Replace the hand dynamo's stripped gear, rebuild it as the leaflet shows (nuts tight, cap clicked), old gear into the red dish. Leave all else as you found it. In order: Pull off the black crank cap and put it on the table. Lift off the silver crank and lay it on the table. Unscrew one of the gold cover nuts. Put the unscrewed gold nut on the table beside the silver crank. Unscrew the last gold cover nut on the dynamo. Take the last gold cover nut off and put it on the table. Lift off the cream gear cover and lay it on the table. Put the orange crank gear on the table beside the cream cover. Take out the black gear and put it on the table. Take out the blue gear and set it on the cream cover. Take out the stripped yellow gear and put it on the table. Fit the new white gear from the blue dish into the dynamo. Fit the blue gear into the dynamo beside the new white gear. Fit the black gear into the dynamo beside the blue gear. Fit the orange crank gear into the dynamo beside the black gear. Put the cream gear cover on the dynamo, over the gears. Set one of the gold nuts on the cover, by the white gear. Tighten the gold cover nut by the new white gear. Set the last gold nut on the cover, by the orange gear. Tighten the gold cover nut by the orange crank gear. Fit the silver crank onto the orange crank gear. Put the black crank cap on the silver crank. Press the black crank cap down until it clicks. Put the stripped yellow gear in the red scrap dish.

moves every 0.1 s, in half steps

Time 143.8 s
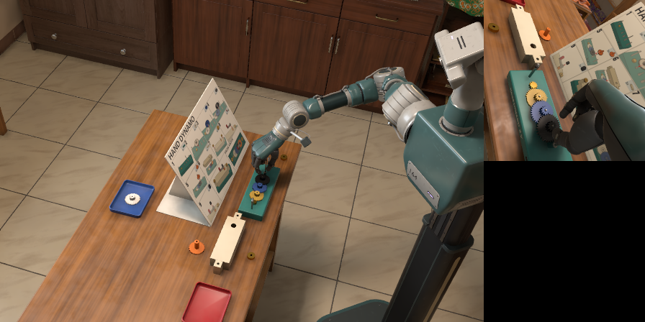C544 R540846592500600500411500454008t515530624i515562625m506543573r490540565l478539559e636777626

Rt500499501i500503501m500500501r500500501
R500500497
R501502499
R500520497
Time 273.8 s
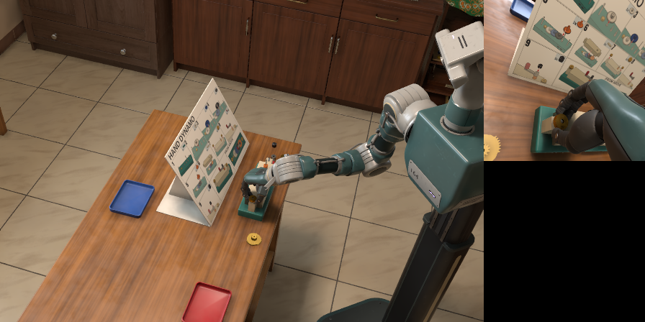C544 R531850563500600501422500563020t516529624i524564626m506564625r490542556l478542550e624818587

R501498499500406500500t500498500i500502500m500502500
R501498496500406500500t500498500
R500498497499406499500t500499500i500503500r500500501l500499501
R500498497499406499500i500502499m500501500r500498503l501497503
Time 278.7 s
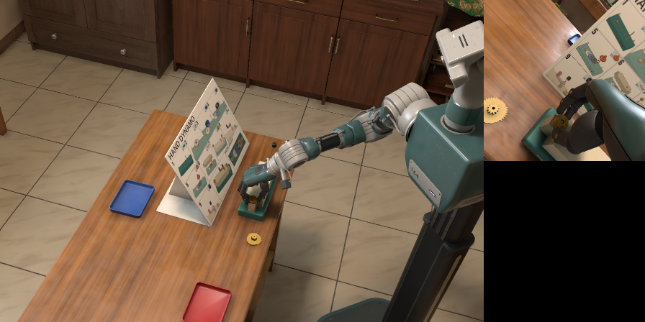C544 R531850563500600501400500496022t516528624i524566625m506564625r490543556l478542551e624802610

R500498497499400499500i500501500
R498498496500406500500
R499498499499438501500m500501500r500499501l500500501
R497496500499474501500l500499501
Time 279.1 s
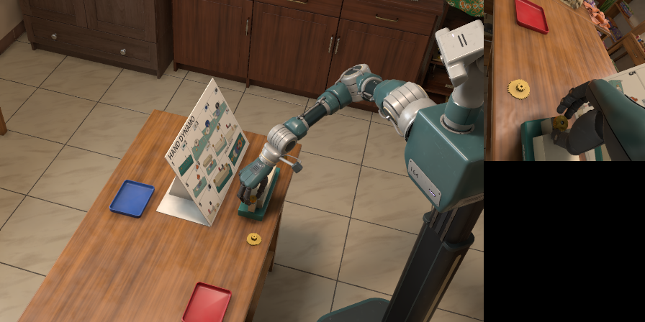C544 R531849563500600500421500438025t516526624i524567625m506566625r490543556l478542551e610776627

hold
hold
hold
hold
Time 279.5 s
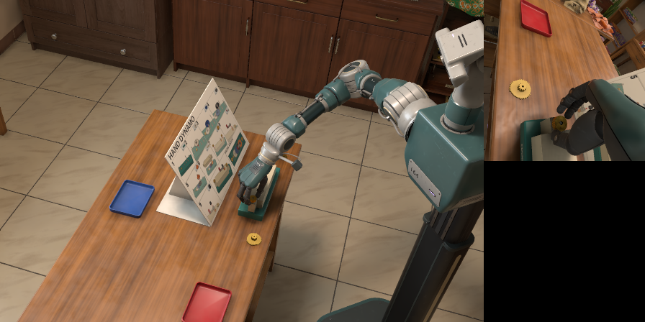C544 R531849563500600500423500436026t516526625i524567625m506566625r490542557l478541552e609775628

R503500500t499501500i500497501m501496500r500498509l501498508
R506500500500502500500m501495500
R506500500i500496500
R504500498500506500500t500504499i500498499m500499499
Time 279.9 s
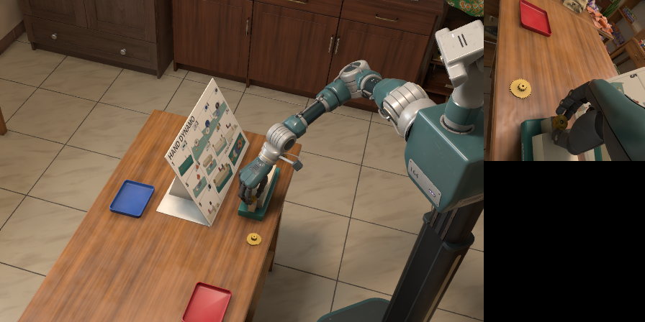C544 R531849563500600500422500437021t515527624i524564626m507563625r490540566l479539560e609775628

R503498500500518500500t501509499i500497499m500498499r500500499l500501499
R503498500500530500500t501513497i499495498m499495498r500500497l501500497
R504498498500538500500t501510498m499496499l501500497
R503498497500538500500i499494499m500494498r500500497l501501497
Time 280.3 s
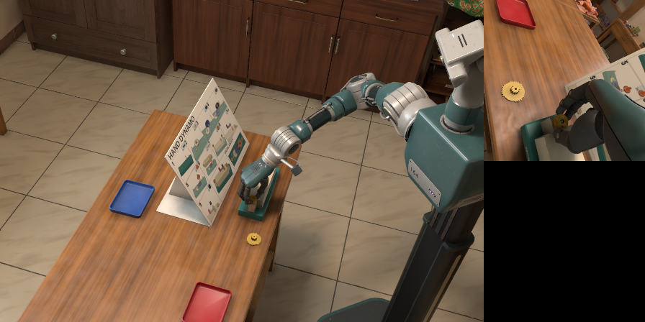C544 R531849563500600500412500453018t514530624i524563625m506563625r490540563l479539557e616784624

R501498499500530500500t503510498i499494499m500493498r500500497l501500497
R503500500501520501500t504511497i499493498m500492497l500500498
R503500500501514501500t505513497m499491497r500500497l500500498
R503500500500512500500t505514496l500500498
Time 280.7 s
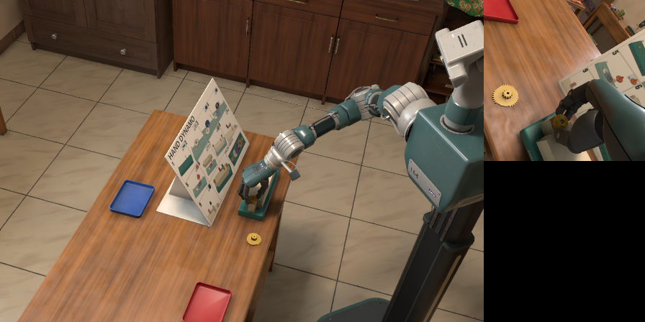C544 R531849563500600500405500469017t512530624i524563625m506562625r490540560l479540554e620791620

R503498500500512500500t506513496i498493498r500501497l500501498
R504498498500516500500m500494497l500501498
R503500497500524500500
R503498497500532500500i498491497r500501499l500501499
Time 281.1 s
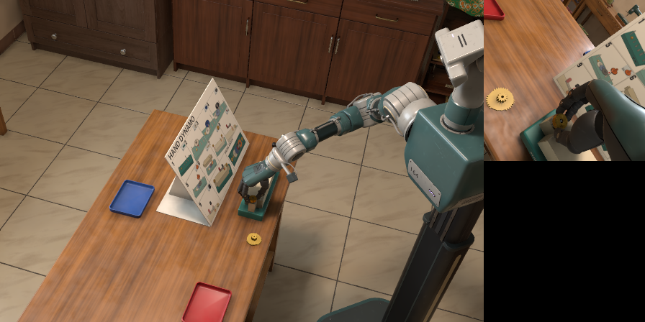C544 R531849563500600500401500483017t513531624i524563625m506561625r490541557l478541552e623796616

R503498497500528500500
R503498497500520500500
R503498497500514500500t506513497r499501499l500501499
R503500500500514500500
